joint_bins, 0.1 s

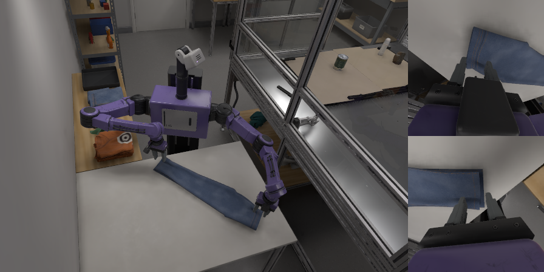R joints 106 48 81 143 69 92 84, 293 -84 64, 4 11 -99, -29 -95 -11, 44. L joints 78 54 119 59 -51 -132 35, 579 463 79, -4 -12 -99, -28 -95 13, 44. Torso joints 613. Base. Camera 1365 154 1329, -71 0 -70, -8 99 7

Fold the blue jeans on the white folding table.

128 128 128 128 128 128 128 119 128 129 128 131 128 129 128 119 128 128 128 128
